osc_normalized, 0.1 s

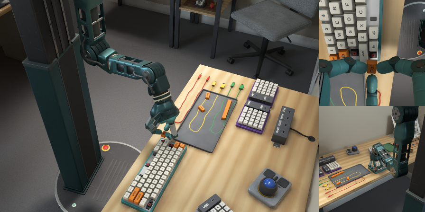R 365 -121 856, 0 0 -100, -78 62 0, 16, tips 0 -17 137, 15 9 137, -12 7 135. Base. Camera 602 -924 1784, -22 69 -69, 95 30 0

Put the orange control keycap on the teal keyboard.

[0.000, 0.000, 0.000, 0.000, 0.000, 0.000, 0.98, 0.000, 0.000, 0.000, 0.000, 0.000, 0.000, 0.000, 0.000, 0.000, 0.000, 0.000, 0.000]
